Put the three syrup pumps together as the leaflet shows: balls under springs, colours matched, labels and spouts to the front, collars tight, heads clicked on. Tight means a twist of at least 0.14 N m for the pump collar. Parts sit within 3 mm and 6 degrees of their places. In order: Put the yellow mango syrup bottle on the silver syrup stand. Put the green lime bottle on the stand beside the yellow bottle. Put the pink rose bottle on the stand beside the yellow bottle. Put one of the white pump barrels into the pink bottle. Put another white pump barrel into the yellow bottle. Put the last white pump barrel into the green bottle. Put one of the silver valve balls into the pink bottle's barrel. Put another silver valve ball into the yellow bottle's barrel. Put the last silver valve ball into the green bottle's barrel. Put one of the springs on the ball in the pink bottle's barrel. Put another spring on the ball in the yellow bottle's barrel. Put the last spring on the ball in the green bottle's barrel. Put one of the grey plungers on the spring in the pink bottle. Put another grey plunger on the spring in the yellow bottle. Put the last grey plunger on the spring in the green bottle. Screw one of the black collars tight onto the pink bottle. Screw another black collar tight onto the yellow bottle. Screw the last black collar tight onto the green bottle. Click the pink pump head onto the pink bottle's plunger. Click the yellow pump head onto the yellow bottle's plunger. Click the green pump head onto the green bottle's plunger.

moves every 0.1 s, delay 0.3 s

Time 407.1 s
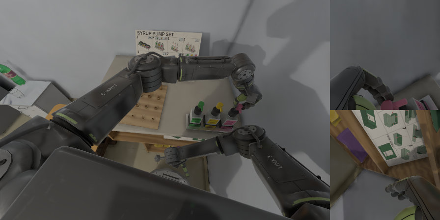C557 R534683279544575451529540587096t515488623i521606624m504606625r487607622l472604602e570595283 L584609328498600506400497502019t515473624i524439626m506439625r490457556l478458551e485558320 E516556

Lm500502499r500500502
Lt501493499r500501502l501501502
Lr500501502l501501502
Lt501494499i499504499r500501502
L499500499500499500500l500500502
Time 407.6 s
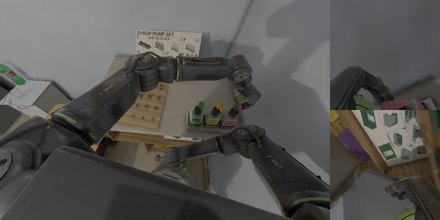C557 R534683279544575451529540587096t515488623i521606624m504606625r487607622l472604602e570595283 L584609328500600504400501494020t514474625i524440626m506439626r490458557l478458552e483558322 E516556

L499500499500498500500r500500501
L500499500500497500500r500500501
L500499500500496501500m500501500r500500501l501501501e502494500
L500499500500496501500
hold
Lm500502499
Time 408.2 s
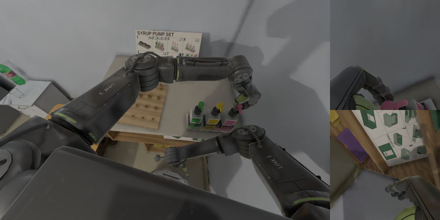C557 R534683279544575451529540587096t515488623i521606624m504606625r487607622l472604602e570595283 L584609328500600503400500492020t514474625i524439626m506439625r490459560l478459555e483558322 E516556

hold
hold
hold
hold
L498499499
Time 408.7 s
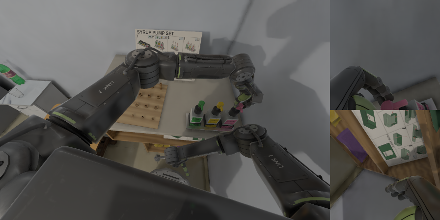C557 R534681280544575451529540587096t515488623i521606624m504606625r487607622l472604602e570595283 L584607329499600503401500488020t514474625i524439626m507439626r490459561l479460555e484554322 E516556

hold
hold
hold
hold
hold
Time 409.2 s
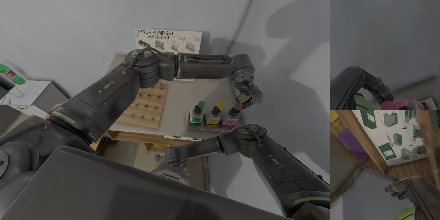C557 R534681279544575451529540587096t515488623i521606624m504606625r487607622l472604602e570595283 L584607328499600503401500488020t514474625i524439626m507439625r490459561l479460555e483555322 E516556

L500499499500501501500
hold
hold
hold
L500499499t501497500i500502500m500501500
Lt500499500i500501500m500501500
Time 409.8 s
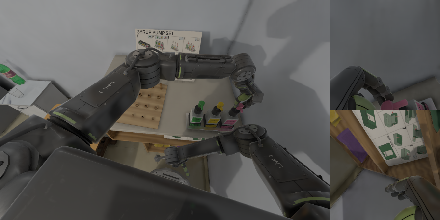C557 R534681279544575451529540587096t515488623i521606624m504606625r487607622l472604602e570595283 L584607328498600503401499489020t514474625i524439626m507439625r490459561l479460555e484554321 E516556

L500498498t500502500i500498500m500498500
Lt500504500i500496500m500496500
L499497499t500510499i499487499m500488499r500500501l500500501
L499494499t501511499i500484499m500485500r500501503l500500502
L498484499t501506499i500488499m500489500
L495474499r500501503l500500502
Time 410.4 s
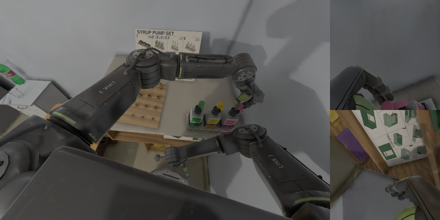C557 R534681279544575451529540587096t515488623i521606624m504606625r487607622l472604602e570595283 L584607328498600503401499489024t514476625i524437626m507437626r490459561l479460555e485554321 E516556

L482464500t500499500i500499500r500500502l500500502
L467459501499500499500r500500502
L453460501e453481517
Re499498499 L444466501l501501501e447482515
L442475502498500500500e445488511
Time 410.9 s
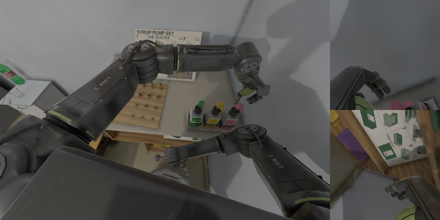C557 R534681279544575451529540587096t515488623i521606624m504606625r487607622l472604602e570595283 L581597328498600503401499489047t515485624i524422625m507423626r490460565l478460558e481549323 E516556

L446486501
L461494500498500500500
L476504499
L489505499
L497502499
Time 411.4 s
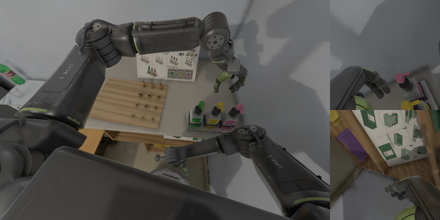C557 R534682279544575451529540587096t515488623i521606624m504606625r487607622l472604602e570595283 L556583329500600501401500489047t515484624i524422625m507423626r490460566l479461560e454542330 E516556

hold
hold
hold
hold
hold
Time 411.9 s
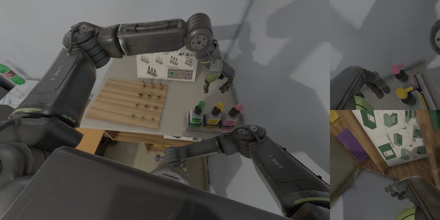C557 R534682279544575451529540587096t515488623i521606624m504606625r487607622l472604602e570595283 L547584330500600500401500489047t515484624i524422625m507423626r490460566l479461560e447544330 E516556

hold
hold
hold
hold
hold
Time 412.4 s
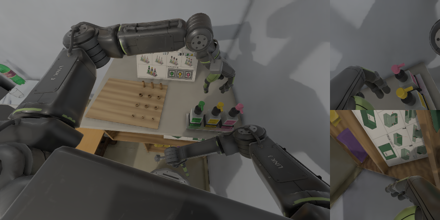C557 R534682279544575451529540587096t515488623i521606624m504606625r487607622l472604602e570595283 L547584330500600500401500489047t515484624i524422625m507423626r490460566l479461560e447544330 E516556

hold
hold
hold
hold
hold
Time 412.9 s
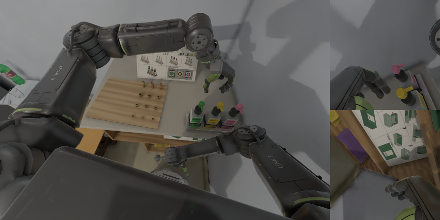C557 R534682279544575451529540587096t515488623i521606624m504606625r487607622l472604602e570595283 L547584330500600500401500489047t515484624i524422625m507423626r490460566l479461560e447544330 E516556

done
